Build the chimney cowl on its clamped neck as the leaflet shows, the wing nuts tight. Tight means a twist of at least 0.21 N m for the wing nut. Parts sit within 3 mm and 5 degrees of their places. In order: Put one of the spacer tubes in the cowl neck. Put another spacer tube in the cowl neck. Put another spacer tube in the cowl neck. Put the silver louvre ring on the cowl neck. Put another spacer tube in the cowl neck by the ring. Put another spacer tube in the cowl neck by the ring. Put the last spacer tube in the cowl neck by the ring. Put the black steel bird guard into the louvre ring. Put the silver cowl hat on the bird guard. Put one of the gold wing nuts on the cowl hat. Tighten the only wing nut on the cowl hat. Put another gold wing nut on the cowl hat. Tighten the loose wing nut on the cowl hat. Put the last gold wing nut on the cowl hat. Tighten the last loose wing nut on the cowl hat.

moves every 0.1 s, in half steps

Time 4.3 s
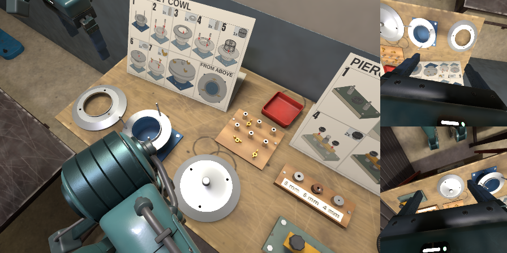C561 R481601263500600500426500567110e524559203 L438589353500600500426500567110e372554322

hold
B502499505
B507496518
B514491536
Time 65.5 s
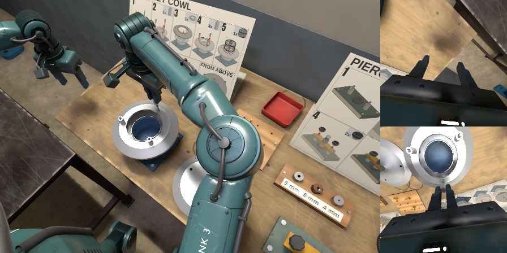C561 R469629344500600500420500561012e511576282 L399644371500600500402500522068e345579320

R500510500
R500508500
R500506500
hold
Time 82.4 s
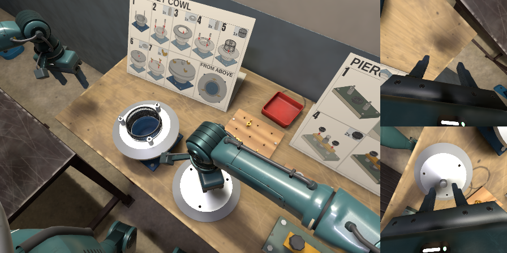C561 R503650294500600500476500597040e555577243 L399644371500600500402500522068e345579320

R500500500
R500500500500500500500
hold
hold
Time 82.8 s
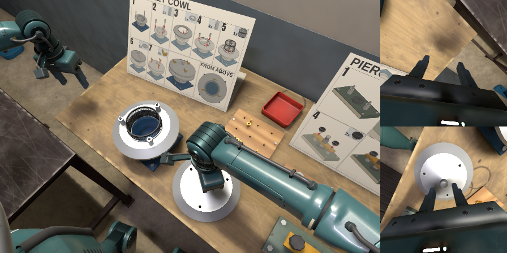C561 R503650294500600500477500597040e555577243 L399644371500600500402500522068e345579320

R500510500500500500495
R500522500500502500492e497504508
R500534500e499506508
R498538500
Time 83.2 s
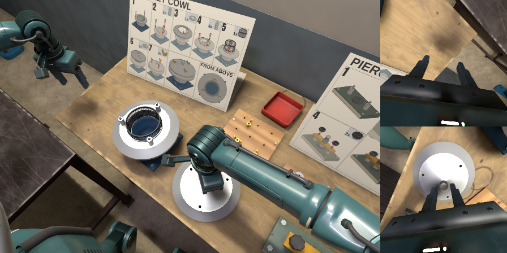C561 R503654294500600500478500597032e555578244 L399644371500600500402500522068e345579320

R498530500
R500518500
R500508500
hold
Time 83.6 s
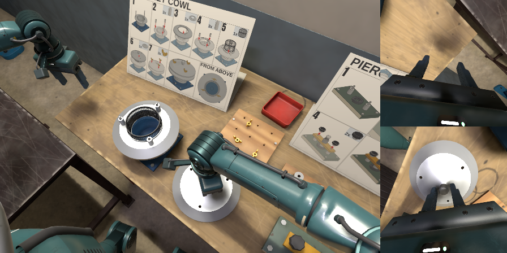C561 R503658294500600500478500597032e555580245 L399644371500600500402500522068e345579320

hold
R500500500500500500479
hold
hold
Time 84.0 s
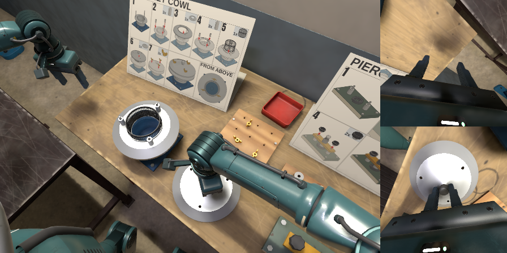C561 R503658294500600500478500597021e555580245 L399644371500600500402500522068e345579320

hold
hold
hold
R500490500
R500476500
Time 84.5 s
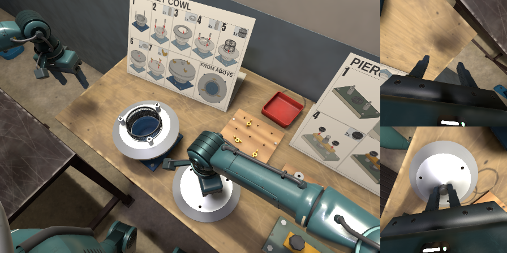C561 R503658294500600500478500597021e555580245 L399644371500600500402500522068e345579320

R497450504500494500500
R495428507500490500500
R490406511502484500500
R488396512502478500500e487456492
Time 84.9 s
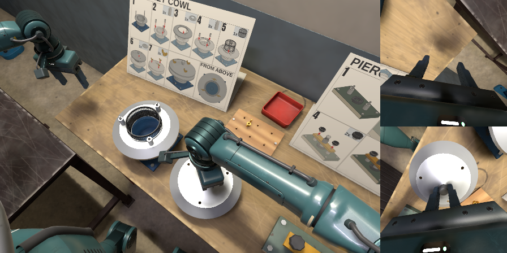C561 R502645295500600500471500596021e554575243 L399644371500600500402500522068e345579320

R486392514500476498500e482454497
R483398516500476498500e479458503
R474414524500476500500e475466516
R462434534500474500500e466470533
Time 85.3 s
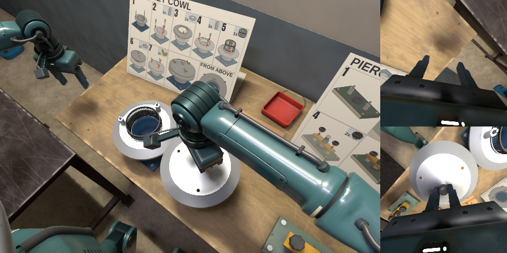C561 R498624298500600500454500589021e550566244 L399644371500600500402500522068e345579320

R443460550500474500500e452478557
R429480562502476500500e442486570
R422494569502476500500e435494577
R420498570502476500500e429500576
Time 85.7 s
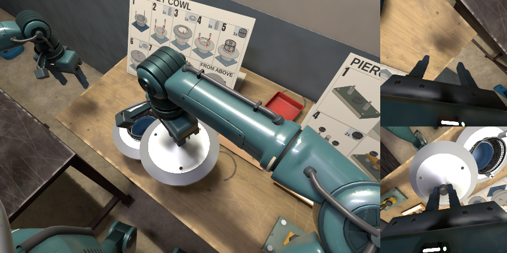C561 R485619310500600500439500579021e538563258 L399644371499600500402500522068e345579320

R420498570500474500500e424504573
R420498570500474500500e420508568
R424502567502476500500e419512560
R431508562502480500500e425516551
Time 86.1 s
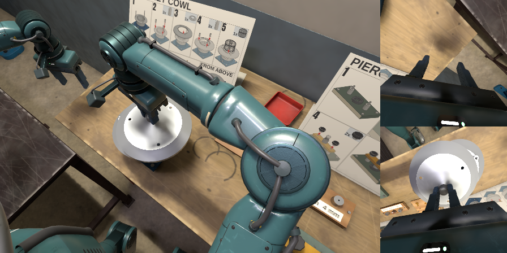C561 R468619324500600499425500566021e522565272 L399644371500600500402500522068e345579320

R448518546502486500500e443520537
R465524531502490500500e463520527
R484526514e484516514
R497518506500498500500e495508505
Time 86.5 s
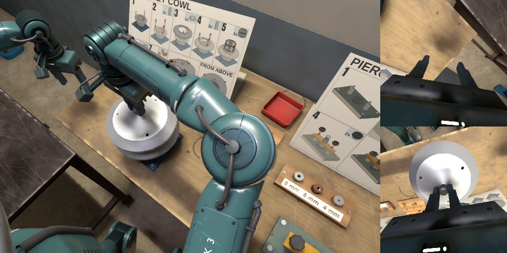C561 R460624331500600500420500560021e513569278 L399644371500600500402500522068e345579320

R502508500
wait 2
R500498500
hold
R500502500
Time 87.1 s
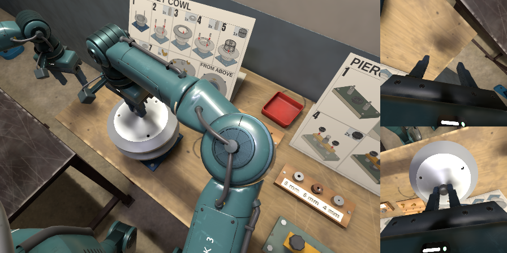C561 R460626331500600500420500560021e513569278 L399644371500600500402500522068e345579320

R500504500
R500506500
R498506498
R498508498
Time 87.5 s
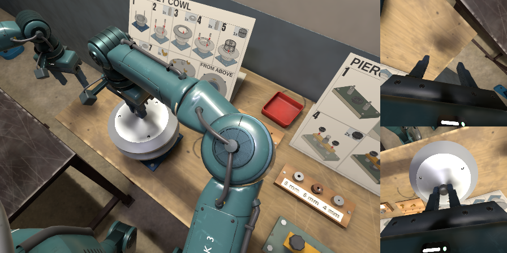C561 R460627331500600500420500560021e513570279 L399644371500600500402500522068e345579320

R500508500
R502506500
R500504500
R500502498
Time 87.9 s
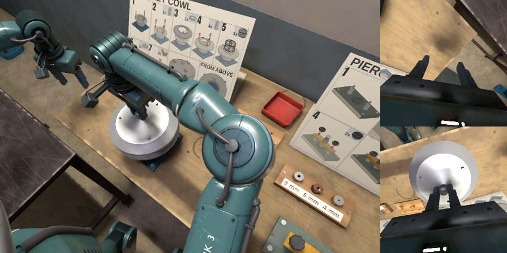C561 R460629331500600500420500560021e513571279 L399644371500600500402500522068e345579320

hold
R500500500
hold
R500496500
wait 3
R500500500500500500513
hold
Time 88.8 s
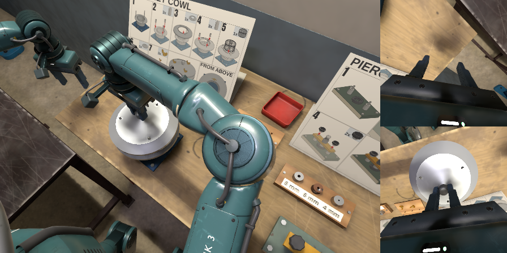C561 R460629331500600500420500560026e513571279 L399644371500600500402500522068e345579320

hold
hold
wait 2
R500492498
R502482498
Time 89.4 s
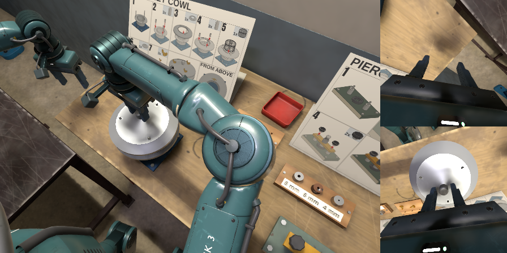C561 R460629331500600500420500560034e513571279 L399644371500600500402500522068e345579320

R519470497
R542466493500500500497
R569478487
R590498482500502500500e569498462
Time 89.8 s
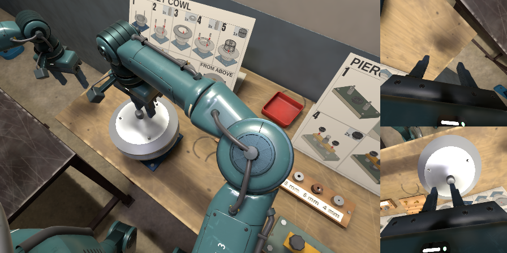C561 R468623330500600500420500560031e519569275 L399644371500600500402500522068e345579320

R602520482e576506457
R604532482e574514457
R604544480e569524458
R602550480500502500496e566528456
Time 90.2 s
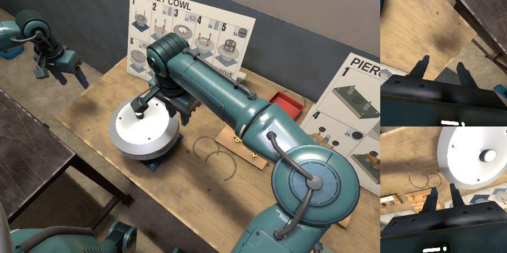C561 R489629326500600500420500560031e535572266 L399644371500600500402500522068e345579320

R600552482e560530457
R598552481500502498495e553530458
R598554481e547530459
R598556481e543530456
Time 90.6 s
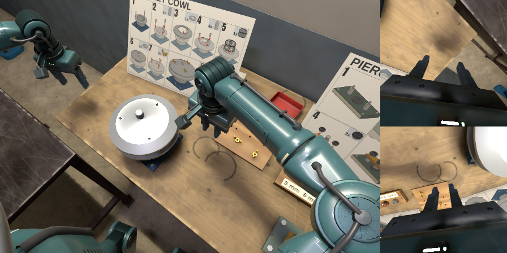C561 R510640322500600500421500561026e547578257 L399644371500600500402500522068e345579320

R598556481
R598554481
R594552483500502500500
R586546483
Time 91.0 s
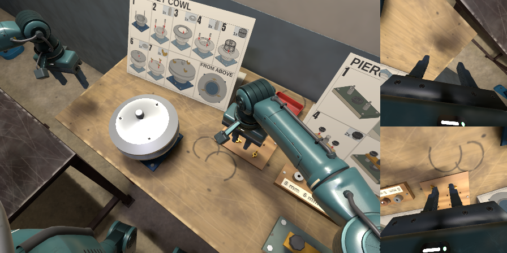C561 R530651319500600500421499562026e554585248 L399644371500600500402500522068e345579320

R567536488
R544524493e508508487
R521512497
hold
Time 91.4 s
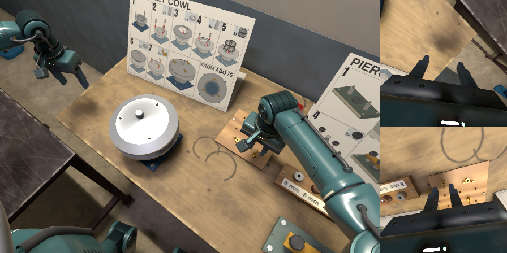C561 R540657317500600501422499562026e557588245 L399644371500600500402500522068e345579320

hold
hold
hold
R498498500
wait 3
R500508500498500500497
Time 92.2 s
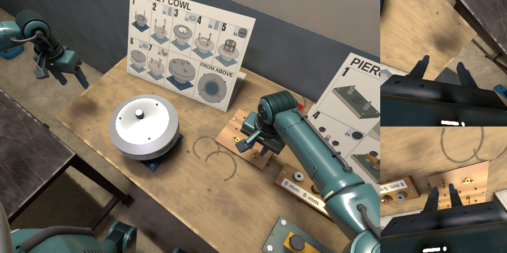C561 R540657317500600501422500562026e557588245 L399644371500600500402500522068e345579320

R500520500
R500534500
R500542500
R500538498
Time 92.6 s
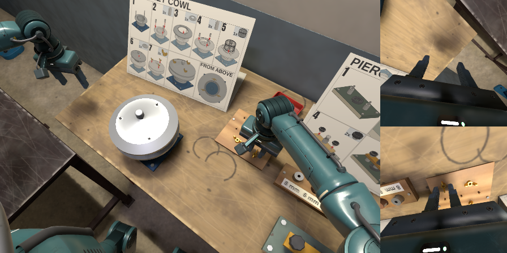C561 R540663317500600500422500562023e557590246 L399644371500600500402500522068e345579320

R500530498
R502518500
R502510500
R500504500
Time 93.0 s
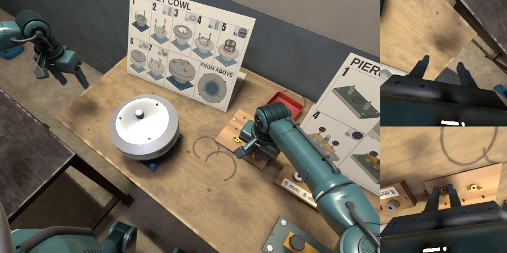C561 R540667317500600500422500562023e557592247 L399644371500600500402500522068e345579320

hold
hold
R500500500500498500486
hold
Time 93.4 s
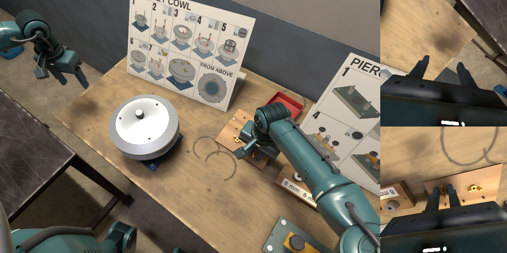C561 R540668317500600500421500562017e557593247 L399644371500600500402500522068e345579320

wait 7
R502500500
hold
hold
hold
R500488500
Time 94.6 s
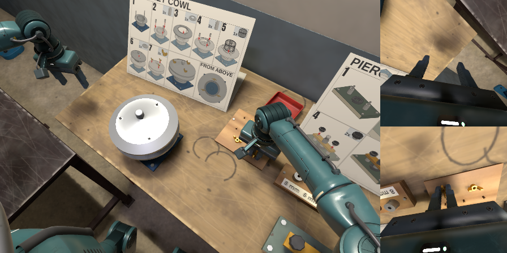C561 R540668317500600500421500561012e557593247 L399644371500600500402500522068e345579320

R498474500
R487454504500494500500e498478498
R476444510500486500500e493472505
R459444518500476500500e485468518
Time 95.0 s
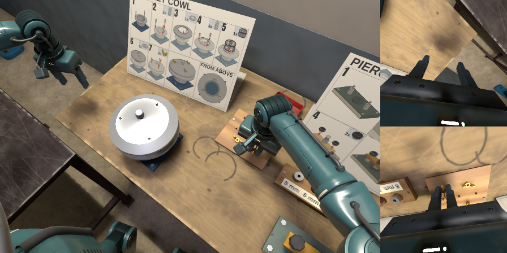C561 R538659318500600500418500558012e556589247 L399643371500600500402500522068e345579320

R444452521500468500500
R433458526500462500500
R431460527500460500500
R433462528500460500500
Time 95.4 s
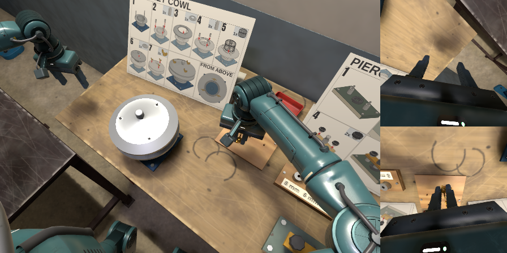C561 R525650322500600500406500535012e551584253 L399644371500600500402500522068e345579320

R433462526500460500500
R433462526500460502500
R431460527500460502500e464480537
R433462528500462500500
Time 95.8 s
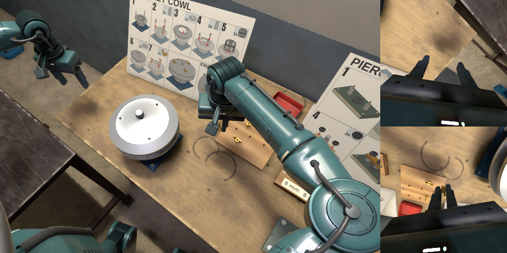C561 R511642328500600500400500507012e545581261 L399644371500600500402500522068e345579320

R431462527500462500500
R431462527500460500500
R433462526500460500500
R433462526502460500500
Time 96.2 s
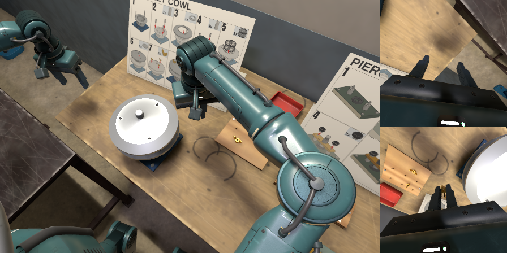C561 R497634333500600500402500478012e535579269 L399644371499600500402500522068e345579320

R431464527502460500500e446482534
R431470527500462500500
R428480529500462500500
R427492529500462500500
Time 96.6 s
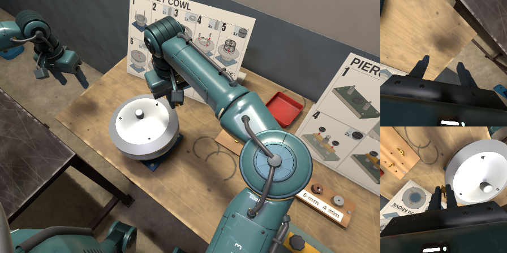C561 R482627339500600500413500452012e523576276 L399644371500600500402500522068e345579320

R431502527500462500500
R444514521502470500500
R461524516502480500500
R478526509502490500500
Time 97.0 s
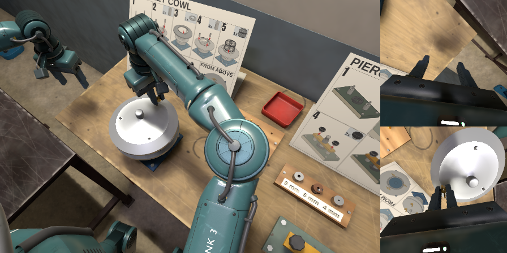C561 R470630344500600500425500434012e513579282 L399644371500600500402500522068e345579320

R491522503500496500500
R500514500
hold
hold
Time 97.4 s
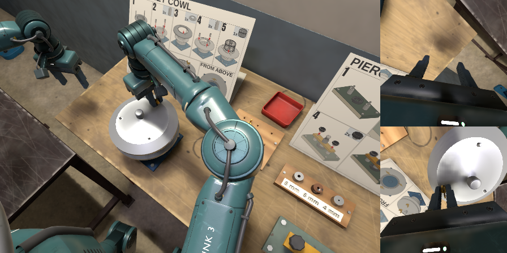C561 R469633344500600500426500432012e512581283 L399644371500600500402500522068e345579320

hold
R500502500
R500506500e500496498
R500510500
R500510500
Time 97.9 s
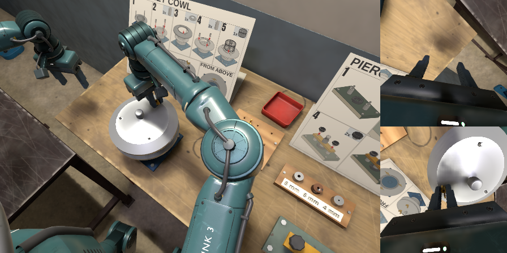C561 R469634344500600500426500432012e512581282 L399644371500600500402500522068e345579320

R500510500
hold
hold
R500504502500520500500
R500504502500558500500
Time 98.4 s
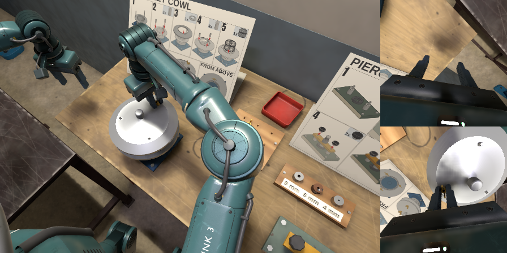C561 R469635344500600500423500436012e512581283 L399644371500600500402500522068e345579320

R500504502500586500500
R500502502500596500500
R500502502500598500500
R502502502500598500500
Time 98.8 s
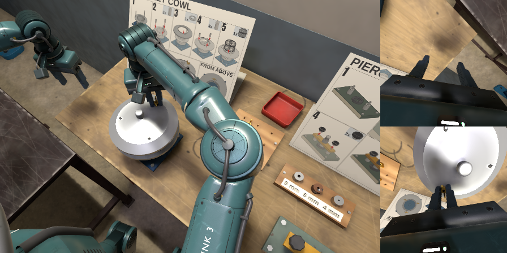C561 R469635344500600500400500495012e512581283 L399644371500600500402500522068e345579320

R502502502500598500500
R502502502500598500500
R502502502500600500500
R502502502500596500500
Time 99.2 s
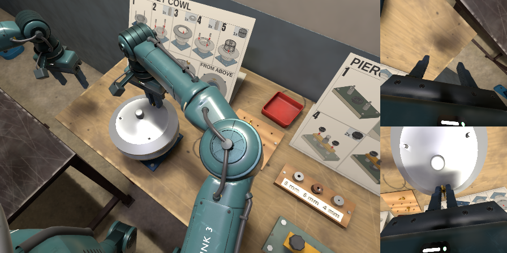C561 R469635344500600500420500560012e512580283 L399644371500600500402500522068e345579320

R502502502500564500500
hold
hold
hold
